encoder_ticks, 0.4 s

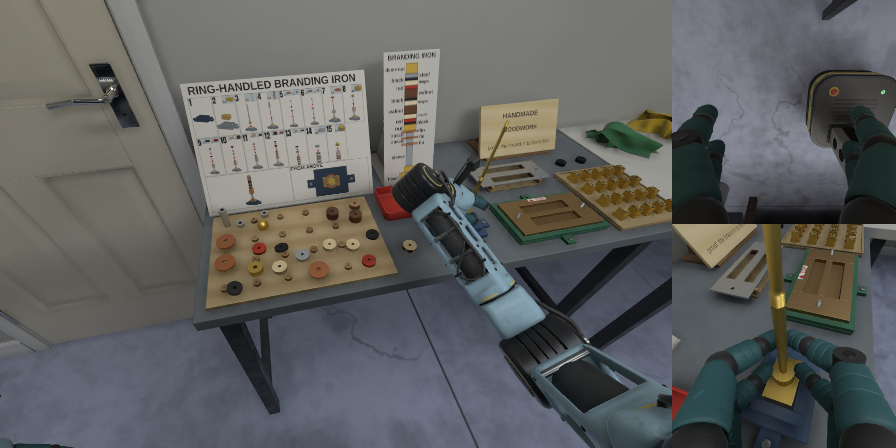R joints 32 22 -21 90 -28 -103 163, 569 -414 855, 28 -79 -54, -95 -32 -1, 0, tips 19 -7 131, 19 8 131, -19 17 133, -19 -18 133. L joints 85 114 -105 144 -105 76 -59, 251 370 789, 0 0 -100, 0 -100 0, 112, tips 19 66 131, 19 -66 131, -19 -66 131, -19 66 131. Torso joints 599. Base. Head -12 45. Camera 132 -16 1302, 69 -15 -71, -21 -98 0
2412,2299,1807,3069,1730,876,3900,0,19,-7,131,19,8,131,-19,17,133,-19,-18,133,3011,3344,852,3681,852,2918,1379,112,19,66,131,19,-66,131,-19,-66,131,-19,66,131,599,0,0,2048,1912,2559

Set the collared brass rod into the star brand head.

2575,2076,1973,2721,1437,824,4017,0,19,-7,131,19,7,130,-19,9,130,-19,-8,131,3010,3346,850,3682,851,2916,1377,112,19,66,131,19,-66,131,-19,-66,131,-19,66,131,600,0,0,2048,1913,2559
